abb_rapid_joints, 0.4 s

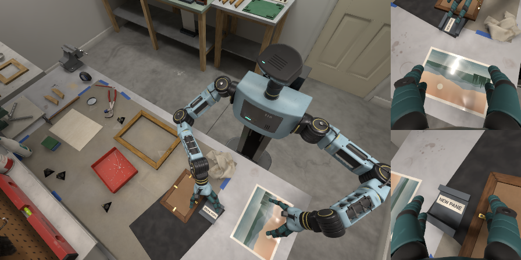R joints 61 28 -64 94 54 -63 129, 586 -3 55, 47 44 -76, 41 -88 -25, 112, tips 18 -66 131, 19 66 131, -19 67 130, -19 -66 131. L joints 91 80 -82 108 116 -72 47, 471 268 151, 20 -53 -82, -93 -36 1, 112, tips 19 66 131, 19 -66 131, -19 -66 131, -19 66 131. Torso joints 656. Base. Camera 704 93 1047, -38 -34 -86, -59 81 -6
T_ROB_R: MoveAbsJ [61.2,28.0,-64.3,94.4,54.3,-63.0,129.4], vmax, fine, tool0;
T_ROB_R: g_MoveTo 111.7;
T_ROB_R: Set_thumb [18.3,-65.5,131.4];
T_ROB_R: Set_index [18.6,66.2,131.2];
T_ROB_R: Set_middle [-18.6,66.7,130.5];
T_ROB_R: Set_ring [-18.6,-65.9,131.4];
T_ROB_L: MoveAbsJ [90.9,79.9,-82.1,108.0,115.9,-72.2,47.2], vmax, fine, tool0;
T_ROB_L: g_MoveTo 111.7;
T_ROB_L: Set_thumb [18.6,65.9,131.1];
T_ROB_L: Set_index [18.6,-65.7,131.1];
T_ROB_L: Set_middle [-18.6,-65.8,131.4];
T_ROB_L: Set_ring [-18.6,66.0,131.1];
Set_torso [655.7];
Set_base [0.0,0.0,0.0];

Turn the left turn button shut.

T_ROB_R: MoveAbsJ [61.0,28.5,-64.2,94.6,54.5,-62.9,129.2], vmax, fine, tool0;
T_ROB_R: Set_thumb [18.3,-65.7,131.4];
T_ROB_R: Set_index [18.6,66.1,131.8];
T_ROB_R: Set_middle [-18.6,66.7,131.4];
T_ROB_R: Set_ring [-18.6,-65.7,131.4];
T_ROB_L: MoveAbsJ [90.9,79.8,-82.1,108.1,115.8,-72.2,47.5], vmax, fine, tool0;
T_ROB_L: Set_thumb [18.5,66.1,131.0];
T_ROB_L: Set_index [18.6,-66.3,131.7];
T_ROB_L: Set_middle [-18.6,-66.1,131.2];
T_ROB_L: Set_ring [-18.6,65.7,131.4];
Set_base [0.1,0.0,0.0];
